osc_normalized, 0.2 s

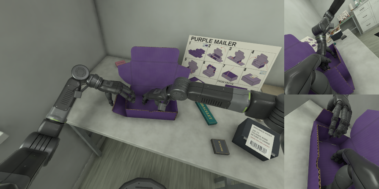R 495 -25 17, 1 2 -100, 56 83 3, 81, tips 15 -2 124, 21 94 125, 4 94 125, -12 95 122, -27 95 107. L 478 123 69, -6 -35 -93, 2 93 -35, 96, tips 15 14 122, 21 -105 124, 4 -106 125, -13 -106 122, -28 -104 102. Base. Head 3 44. Camera 108 5 545, 67 4 -74, 5 -100 0

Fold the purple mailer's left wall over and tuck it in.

[0.000, 0.000, 0.000, 0.000, 0.000, 0.000, -0.66, 0.000, 0.000, 0.000, 0.000, 0.000, 0.000, 0.000, 0.000, 0.000, 0.000, 0.000, 0.000, 0.000, 0.000, 0.000, 0.001, -0.005, 0.016, -0.111, -0.015, 0.015, -1.00, 0.000, 0.000, 0.000, 0.000, 0.000, 0.000, 0.000, 0.000, 0.000, 0.000, 0.000, 0.000, 0.000, 0.000, 0.000, 0.000, 0.000, 0.000, 0.000, 0.000]
